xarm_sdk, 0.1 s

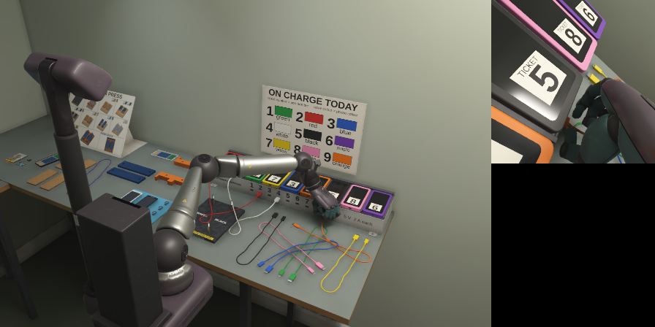R 632 -265 847, -5 6 -100, 1 -100 -6, 6, tips 18 32 107, 18 62 108, 7 44 74, -10 40 66, -21 39 59. Base. Camera -619 -636 1802, 76 43 -49, 49 -87 0
arm.set_servo_cartesian([631.6, -265.4, 846.7, -176.7, 2.7, 0.9])
arm.set_gripper_position(54)
arm.move_thumb(17.8, 31.6, 106.8)
arm.move_index(17.8, 62.0, 107.7)
arm.move_middle(6.6, 43.6, 74.0)
arm.move_ring(-10.2, 40.4, 65.9)
arm.move_little(-21.2, 39.0, 59.5)
base.move(0.0, 0.0, 0.0)

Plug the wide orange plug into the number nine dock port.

arm.set_servo_cartesian([628.0, -262.6, 865.0, -179.6, 0.0, 6.3])
arm.set_gripper_position(51)
arm.move_thumb(17.8, 32.3, 106.6)
arm.move_index(17.5, 62.2, 107.5)
arm.move_middle(6.2, 43.4, 73.9)
arm.move_ring(-10.3, 40.5, 66.0)
arm.move_little(-20.8, 39.0, 59.5)
base.move(0.0, 0.2, 0.0)
